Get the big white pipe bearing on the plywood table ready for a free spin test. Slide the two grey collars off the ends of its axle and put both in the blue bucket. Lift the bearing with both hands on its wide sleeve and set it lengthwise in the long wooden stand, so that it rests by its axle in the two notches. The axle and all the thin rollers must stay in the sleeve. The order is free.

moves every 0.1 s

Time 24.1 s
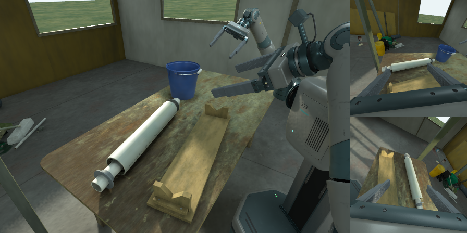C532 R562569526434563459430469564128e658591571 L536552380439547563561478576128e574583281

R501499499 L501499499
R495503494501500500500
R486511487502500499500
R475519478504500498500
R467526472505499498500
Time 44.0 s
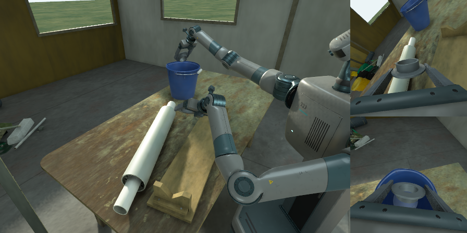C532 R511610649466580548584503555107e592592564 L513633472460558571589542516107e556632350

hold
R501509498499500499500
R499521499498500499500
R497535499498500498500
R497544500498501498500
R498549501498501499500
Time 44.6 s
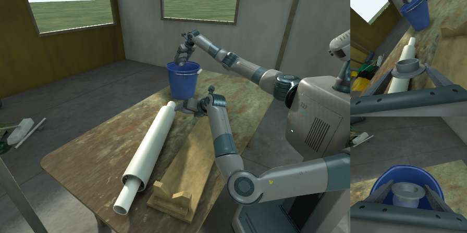C532 R510621649468582547584502554107e592594564 L513633472460558571589542516107e556632350

R499550502
R500550502
R500550502
R500550502
R500550502
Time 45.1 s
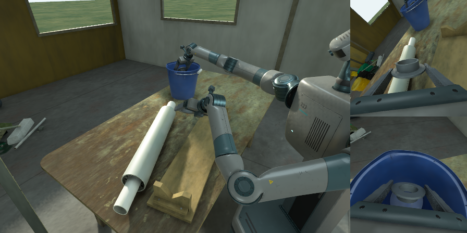C532 R509644651468583546584503554107e595601566 L513633472460558571589542516107e556632350

R500549502
R500546502
R500538501
R500529500
R501516499
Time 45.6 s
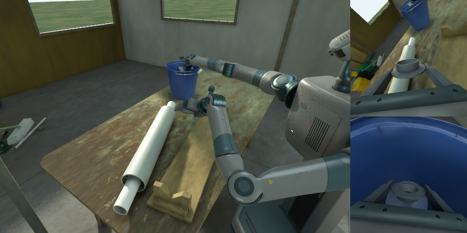C532 R508664652468583546584503554107e593607564 L513633472460558571589542516107e556632350

R502506498500500500514
hold
hold
hold
hold
hold
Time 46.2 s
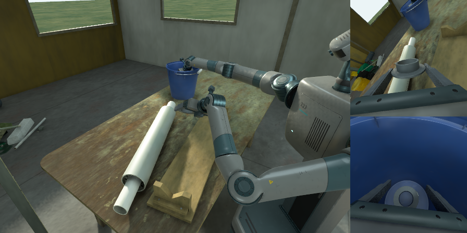C532 R508666652468583546584503554121e593608564 L513633472460558571589542516107e556632350

R502496498
R503485498
R503471497
R504453495
R505441494
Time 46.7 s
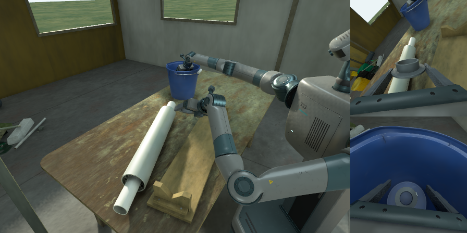C532 R508655652468583546584503554121e594605565 L513633472460558571589542516107e556632350

R506434494
R505433493
R505432493
R504433490500499500500
R504439478499496500500
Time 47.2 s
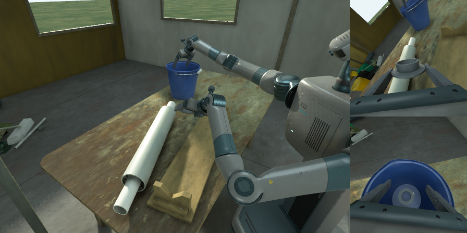C532 R510626649467583545584503555121e593597565 L513633472460558571589542516107e556632350

R503447464497492501503
R504461449495488501500
R503475438493484502500
R502486430492482501500
R502490427491481501500
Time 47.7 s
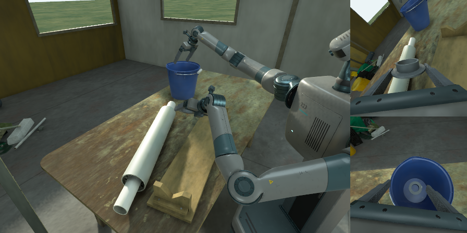C532 R510612625458585531571509570124e605594569 L513633472460558571589542516107e556632350

R502490425490480501500
R502491425490480501500
R503491425490480501500
R503492425490480501503
R503493425490480502500e511498503
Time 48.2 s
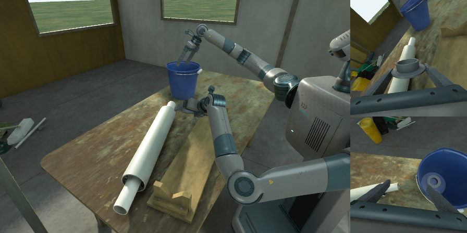C532 R511609593451587507548520585127e617590572 L513633472460558571589542516107e556632350

R503495425489480502500e508502502
R503496425489480502500e505502501
R503498425490480501500
R504499424490481501500
R504501424490481501500
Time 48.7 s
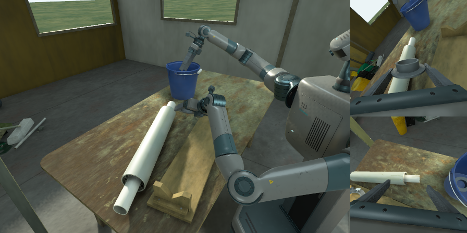C532 R513608561451585481521533592127e621590572 L513633472460558571589542516107e556632350

R505502425490481501500
R505504426490480501500
R505506426490480501500
R505507426491480502500
R506508426491481502500
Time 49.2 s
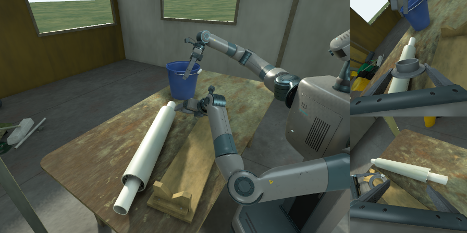C532 R515610529459580457494545589127e620590572 L513633472460558571589542516107e556632350

R506509426491481501500
R506509426490481501500
R506510427490481501500
R506509430490482501500
R507509433491482501500
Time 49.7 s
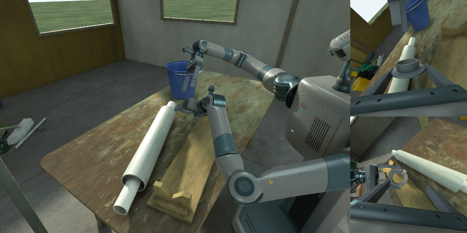C532 R517614498473573437469556577127e612593571 L513633472460558571589542516107e556632350

R506507443493485501500
R505505457494489501500
R504502474496494501500
hold
hold
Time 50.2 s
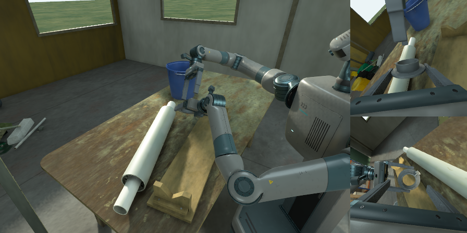C532 R519617484480568429459560569127e604596569 L513633472460558571589542516107e556632350

hold
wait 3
R500499500
hold
hold
hold
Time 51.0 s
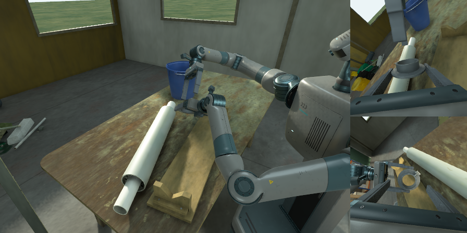C532 R518617484480568429459560569127e604596569 L513633472460558571589542516107e556632350

hold
R500505492
R498513484
R496520476
R494524473
R494525471
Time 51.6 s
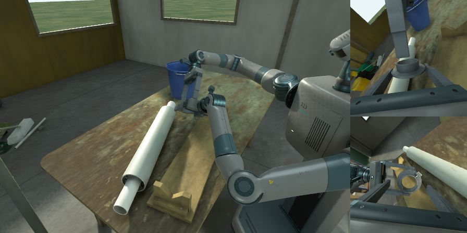C532 R517623477480568429459560569127e601598568 L513633472460558571589542516107e556632350

R494525472
R495522475e483506494
R496517479
R498510487
hold
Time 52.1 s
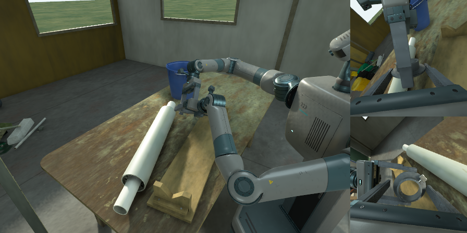C532 R514632467481568429459560569127e595601565 L513633472460558571589542516107e556632350

hold
hold
R502499499500499500460
R501499499500499500460
R501498499500500500460
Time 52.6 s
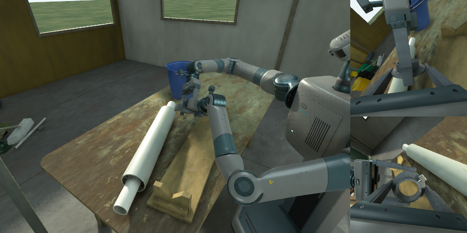C532 R514633467481568429459560568107e594601565 L513633472460558571589542516107e556632350

R501498498500500500490
R502498498500500500490 L501499500500500500521
R502498498500500500490
hold
hold
L502498498
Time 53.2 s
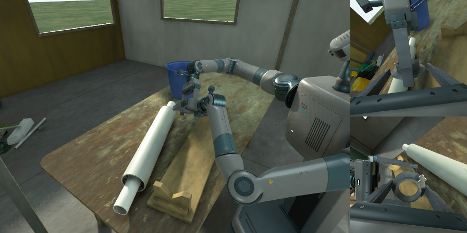C532 R514633467481568429459560569107e594601565 L513633472460559571589542516128e555632350

L506492490
R501497501 L511484480
R503490509 L516475467
R504483521502502500500 L516472457498500501500
R503482539504508500500 L503484451493500501500
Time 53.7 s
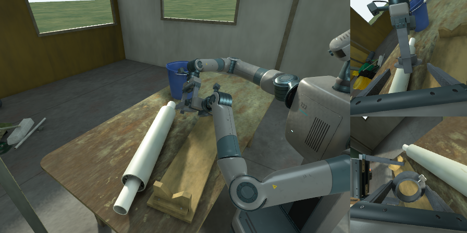C532 R515630470480568430459560569107e596600566 L517626463460559570589542516128e555630342

R501485553507514499500 L485499449487500502500
R499490563509518498500 L468516451483499502500
R497492567510519498500 L459524453481499502500
R497492568511520498500 L455528455480499502500
R497491568511520499500 L455529455480499502500
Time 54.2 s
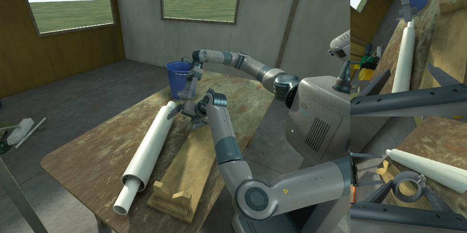C532 R513626497466577445480551584107e611594570 L504632442457572554588548506128e553620331

R498491568511521499500 L455528455480499503500
R499491569511520498500 L455528455480500503500
R499491569511520498500 L455527455480500503500
R499490569511521498500 L455527455481499503500e497489505
R499490569512521499500 L457526457481499503500e498492507
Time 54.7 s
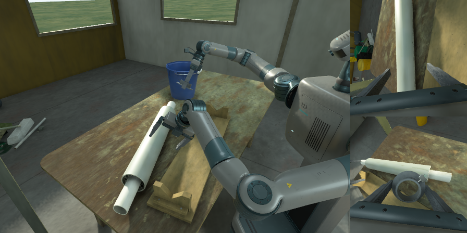C532 R512622528455584471509537593107e620590572 L484645422454584530586550491128e552613329

R499490569512521499500 L460524459482499503500
R499490569511520498500e499500500 L466519466485499503500
R500491569511520498500e496503500 L474514474488499502500
R501490570511520498500 L485508484
R501490570511520499500
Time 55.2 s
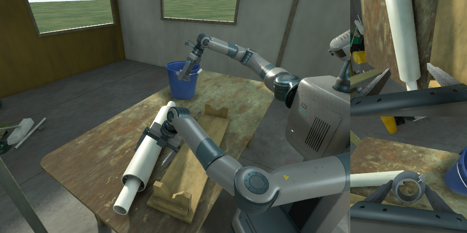C532 R511619559453588500538521590107e622590572 L470654408452587512585549481128e552610332

R501490569510518499500
R501491569510517499500
R501492569509515499500
R501493569509515499500
R501493569508513499500
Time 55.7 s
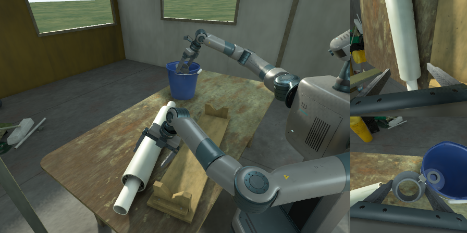C532 R511615590457588523561509579107e618590572 L469654408452587511585550481128e552610332

R501493568507512499500
R501494568506510499500
R501495567506509500500
R501495567506509500500
R501494567506509500500
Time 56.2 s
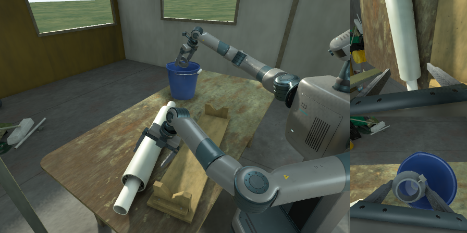C532 R511613621463586536573502569107e608593570 L469654408452587511585550481128e552610332

R501495565506508500500
R501496562506508499500
R501496552506507499500
R501496538505505499500
R500496521
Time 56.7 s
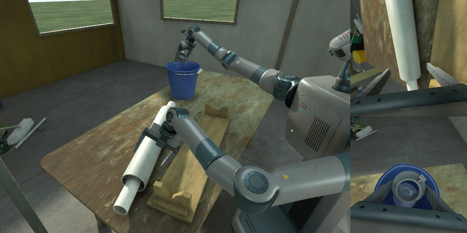C532 R511612647468584544580498560107e589591563 L469654408452587511585550481128e552610332

hold
R500497501
hold
hold
hold
hold
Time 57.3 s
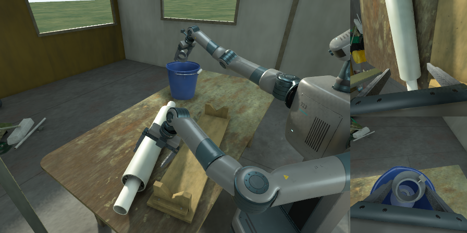C532 R511612649469583546580496560107e587589561 L469654408452587511585550481128e552610332

R502498497
hold
hold
hold
R502510499
R501524500
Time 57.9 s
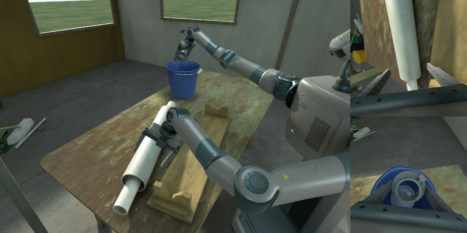C532 R511613649469583546580497560107e587590562 L469654408452587511585550481128e552610332

R500541502
R499551503
R499557503
R499558503
R499558502
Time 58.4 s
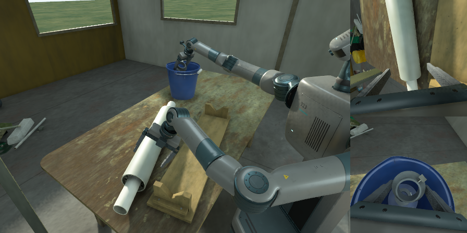C532 R510635651469583547580496560107e594599565 L469654408452587511585550481128e552610332

R500557502
R500557502
R500554503
R500546502
R500535501
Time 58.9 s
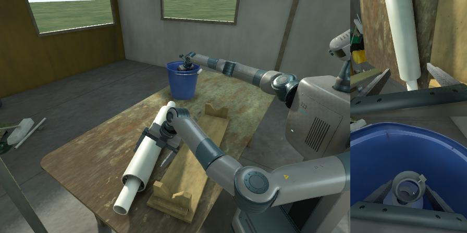C532 R509661653469583546580497560107e594606565 L469654408452587511585550481128e552610332

R501519500
R501508499500500500514
R502500498
hold
hold
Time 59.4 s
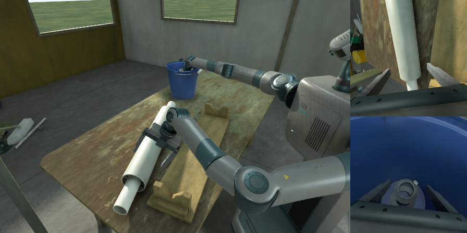C532 R508666653469583546580497560121e592608564 L469654408452587511585550481128e552610332

hold
hold
R502496498
R503485497
R503470496
R504453495
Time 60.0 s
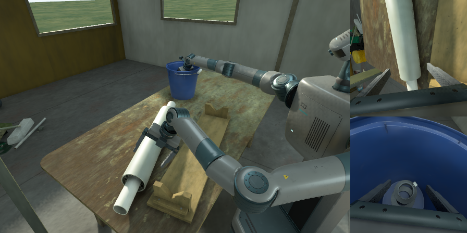C532 R508660653469583546580497560121e593607564 L469654408452587511585550481128e552610332

R505442494
R505435494
R505433494
R505433493
R505433492
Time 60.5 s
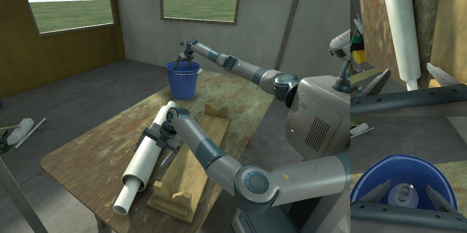C532 R510635651469583546580497560121e594599565 L469654408452587511585550481128e552610332

R503435484498502500500
R501441474495503500500
R496459457490506501500
R493478443486508501500
R490494432483510500500
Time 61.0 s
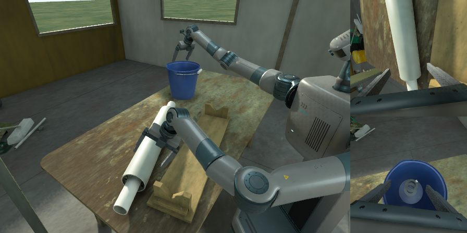C532 R509613635471588537584505554121e588592562 L469654408452587511585550481128e552610332

R490502428481510500503
R489504427480510500500
R489505427480510501500
R489505426479510501500e492505496
R489507426479510501500
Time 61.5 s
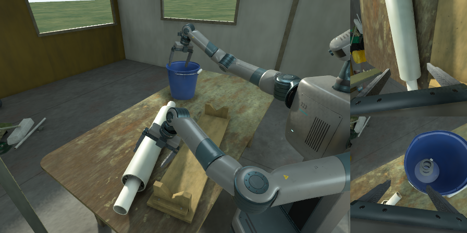C532 R504614604474595515591519536124e586595562 L469654408452587511585550481128e552610332

R489510427479510500500
R489515429478510500500
R489521432478510500500
R490527435477510501500
R491534440478510501500e512518505
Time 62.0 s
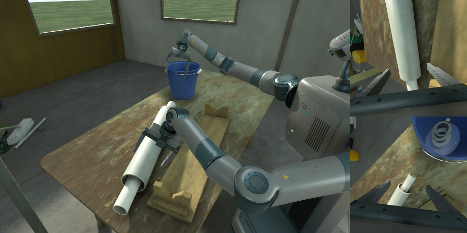C532 R499623574473596490595528514124e587601562 L469654408452587511585550481128e552610332

R492541444478511501500e517515508
R493547450478511501500
R493552454478510501503
R494553459479510501500
R494552463480510501500
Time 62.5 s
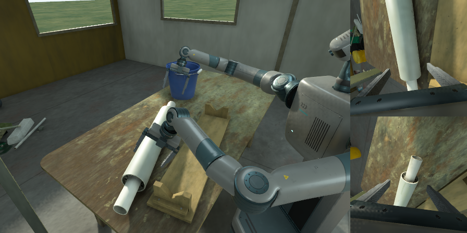C532 R495644554469589466595530490127e597606566 L469654408452587511585550481128e552610332

R495544469483508501500
R497534477487506500500
R499519485492504500500
hold
R501501497
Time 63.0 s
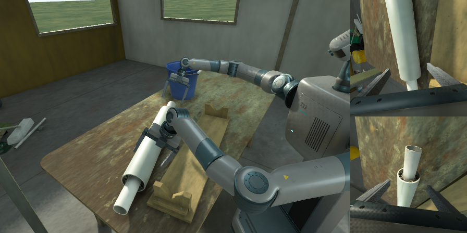C532 R494655546466583455594527479127e601607567 L469654408452587511585550481128e552610332

R502500499
hold
R501501499 L500500500
R498507495 L496508501
R494515490 L492517502
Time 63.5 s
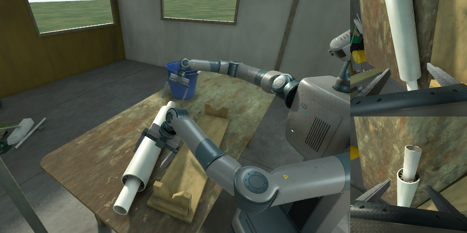C532 R493657546466583455594527479127e601607567 L468655408452587511585550481128e551610332

R490524484 L486526503
R488529482 L483531504
R487531481 L482532504
R488530482 L483532503500500501500
R488529482 L484531503
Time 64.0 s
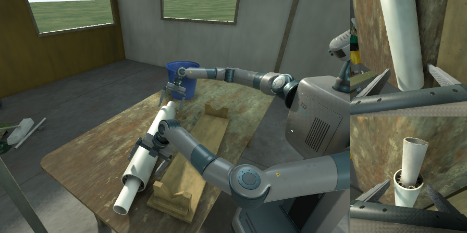C532 R487670538466583455594527479127e596616564 L461670410452587511585549481128e552616339

R489528483 L484529503
R490525485 L486526503
R492520488 L488521502
R496512492 L493512501
hold
